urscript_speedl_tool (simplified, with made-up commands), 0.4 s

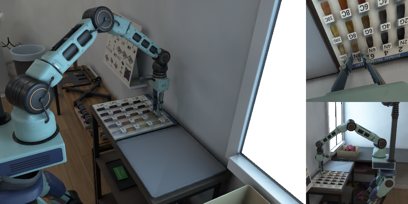R 57 703 1204, 0 100 0, -47 0 88, 31. Base. Camera 760, 3 48 88, 100 -5 0

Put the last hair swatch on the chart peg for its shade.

speedl(in_tool([-0.002, 0.002, 0.032, 0.00, 0.00, 0.00]), a=5)
rq_move(252)
set_base([0.000, 0.000, 0.000])
